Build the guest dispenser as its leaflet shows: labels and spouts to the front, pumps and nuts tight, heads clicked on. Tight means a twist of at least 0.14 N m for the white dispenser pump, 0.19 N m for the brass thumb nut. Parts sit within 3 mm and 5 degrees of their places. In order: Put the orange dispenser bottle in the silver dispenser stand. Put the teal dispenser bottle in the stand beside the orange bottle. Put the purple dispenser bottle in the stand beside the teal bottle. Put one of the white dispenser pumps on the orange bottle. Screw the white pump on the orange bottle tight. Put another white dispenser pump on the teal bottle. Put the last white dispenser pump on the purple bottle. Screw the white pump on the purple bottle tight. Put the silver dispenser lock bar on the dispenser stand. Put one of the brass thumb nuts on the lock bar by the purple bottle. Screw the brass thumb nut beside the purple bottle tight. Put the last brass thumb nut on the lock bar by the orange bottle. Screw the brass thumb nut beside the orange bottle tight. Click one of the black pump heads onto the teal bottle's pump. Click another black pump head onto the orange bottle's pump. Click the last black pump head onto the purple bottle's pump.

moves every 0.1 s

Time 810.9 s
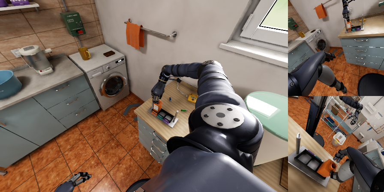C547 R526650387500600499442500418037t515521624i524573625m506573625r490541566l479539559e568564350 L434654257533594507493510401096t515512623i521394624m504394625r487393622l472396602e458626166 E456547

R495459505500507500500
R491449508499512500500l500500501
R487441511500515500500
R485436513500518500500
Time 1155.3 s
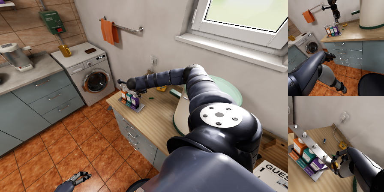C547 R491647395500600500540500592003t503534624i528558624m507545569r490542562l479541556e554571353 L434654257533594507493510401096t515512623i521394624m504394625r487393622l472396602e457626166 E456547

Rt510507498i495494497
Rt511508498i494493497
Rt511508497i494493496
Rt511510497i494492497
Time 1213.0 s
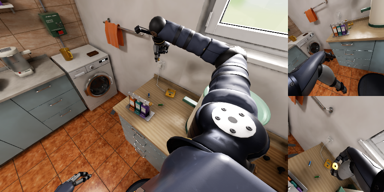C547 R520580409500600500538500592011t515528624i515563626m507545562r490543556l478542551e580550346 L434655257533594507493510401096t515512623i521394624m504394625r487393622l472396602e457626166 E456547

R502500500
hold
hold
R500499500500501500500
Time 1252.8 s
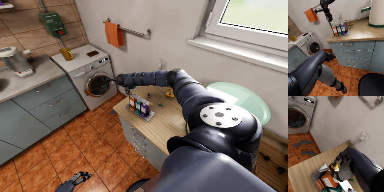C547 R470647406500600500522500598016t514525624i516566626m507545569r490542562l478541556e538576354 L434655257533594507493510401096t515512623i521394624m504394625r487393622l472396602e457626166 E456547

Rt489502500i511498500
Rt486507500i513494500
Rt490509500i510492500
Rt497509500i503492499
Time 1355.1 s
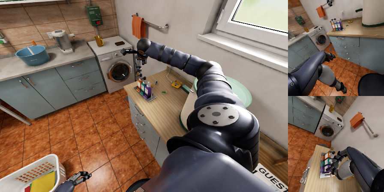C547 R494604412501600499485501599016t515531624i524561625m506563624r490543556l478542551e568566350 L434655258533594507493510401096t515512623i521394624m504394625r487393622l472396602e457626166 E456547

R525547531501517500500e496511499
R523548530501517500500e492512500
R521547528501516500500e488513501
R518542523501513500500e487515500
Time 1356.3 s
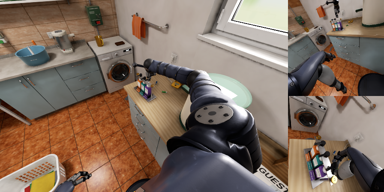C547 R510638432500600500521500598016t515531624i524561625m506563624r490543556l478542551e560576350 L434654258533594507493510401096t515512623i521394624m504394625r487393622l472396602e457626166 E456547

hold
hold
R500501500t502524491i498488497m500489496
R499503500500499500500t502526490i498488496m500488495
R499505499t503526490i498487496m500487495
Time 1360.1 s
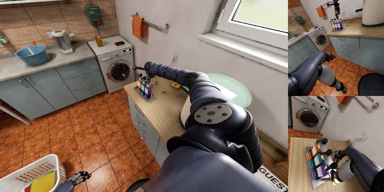C547 R510642432499600501519500598031t515524624i524570626m507571625r490542558l478541553e560578349 L434654257533594507493510401096t515512623i521394624m504394625r487393622l472396602e457626166 E456547

Rr500500504l500500503
Rr500500504l500500503
Rr500500502l500500502
Rr500500502
Rr500500502l500500501
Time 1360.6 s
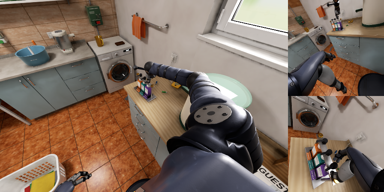C547 R510642432499600501519500598035t515522624i523571625m507572625r490541564l478540558e560578349 L434654257533594507493510401096t515512623i521394624m504394625r487393622l472396602e457626166 E456547

Rl500500501
Rr500499501
Rr500499501
Rl501499501
R501499500
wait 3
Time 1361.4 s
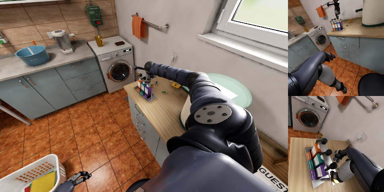C547 R510642432499600501519500598035t515522624i523571625m507572625r490540566l479539560e560578349 L434654258533594507493510401096t515512623i521394624m504394625r487393622l472396602e457626166 E456547

R500490500
R500481499
R501479495
R501482488
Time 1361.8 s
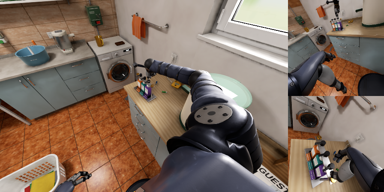C547 R510636431499600501519499598035t515522624i523571625m507572625r490540566l479539560e563575349 L434654257533594507493510401096t515512623i521394624m504394625r487393622l472396602e457626166 E456547

R504483478
R506483468
R507482462
R507481459
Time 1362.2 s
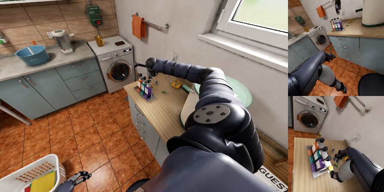C547 R512628419499600501519499598035t515522624i523572625m507572625r490540566l479539560e574570346 L434654257533594507493510401096t515512623i521394624m504394625r487393622l472396602e457626166 E456547

R507482459
R507483462
R505486470
R503490479
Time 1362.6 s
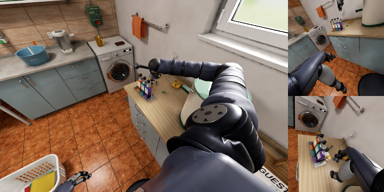C547 R515621403499600502519499598035t515522624i523572625m507572625r490540566l479539560e583562343 L434654258533594507493510401096t515512623i521394624m504394625r487393622l472396602e457626166 E456547

R502495489
hold
hold
hold
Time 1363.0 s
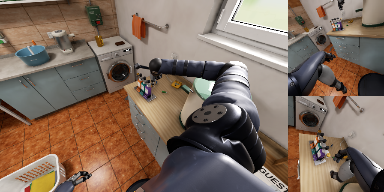C547 R516620400499600501519499598035t515522624i523572625m507572625r490540566l479539560e585561342 L434654257533594507493510401096t515512623i521394624m504394625r487393622l472396602e457626166 E456547

hold
hold
hold
hold
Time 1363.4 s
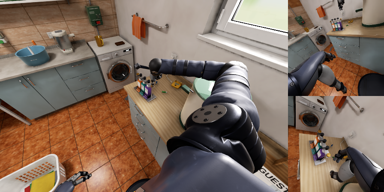C547 R516620400499600501519499598035t515522624i523572625m507572625r490540566l479539560e585561342 L434654258533594507493510401096t515512623i521394624m504394625r487393622l472396602e457626166 E456547

hold
hold
hold
hold
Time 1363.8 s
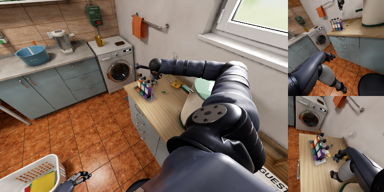C547 R516620400499600501519499598035t515522624i523572625m507572625r490540566l479539560e585561342 L434654257533594507493510401096t515512623i521394624m504394625r487393622l472396602e457626166 E456547

done
